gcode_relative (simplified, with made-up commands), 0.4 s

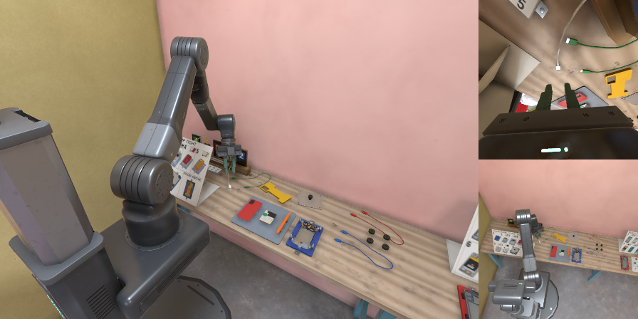R 520 44 90, -32 -28 -90, 75 -66 -6, 24. Base. Camera -228 -478 711, 72 45 -52, 54 -84 2

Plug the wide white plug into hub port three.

G91 G1 X-4.1 Y-1.4 Z-20.0 A-11.2 B6.2 C-0.2 S24.4
